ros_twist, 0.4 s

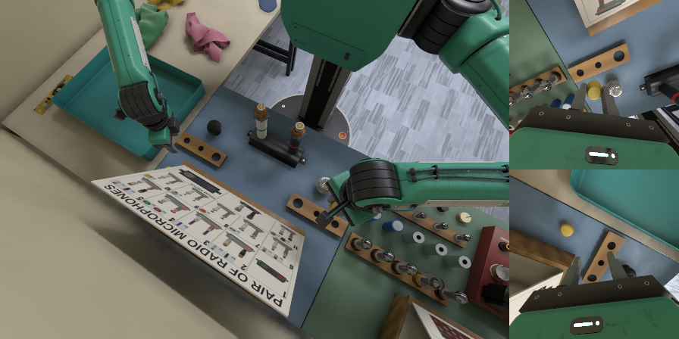R 613 -259 107, 0 -1 -100, -80 -60 1, 50. L 544 252 146, 1 0 -100, -54 -84 0, 29. Base. Camera 735 149 745, -26 -21 -94, -54 84 -4

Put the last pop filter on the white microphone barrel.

right_twist: {linear: {x: 0.162, y: -0.009, z: -0.101}, angular: {x: 0.00, y: 0.00, z: 0.00}}
right_gripper: {position: 0.050}
left_twist: {linear: {x: -0.118, y: -0.181, z: 0.099}, angular: {x: 0.01, y: -0.01, z: 0.55}}
left_gripper: {position: 0.028}
cmd_vel: {linear: {x: 0.000, y: 0.000}, angular: {z: 0.000}}
